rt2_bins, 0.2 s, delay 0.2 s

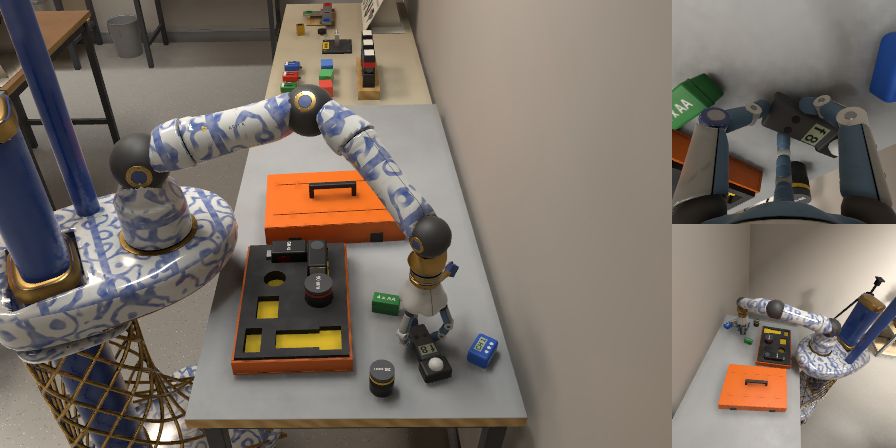R 461 -390 25, -1 0 -100, -21 -98 0, 41, tips 0 -26 146, 26 13 146, -26 14 146. Base. Camera -28 -1009 916, 35 70 -62, 89 -46 -2

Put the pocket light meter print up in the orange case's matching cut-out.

0 121 131 145 128 128 134 208 128 128 129 128 129 129 128 128 129 128 128 128
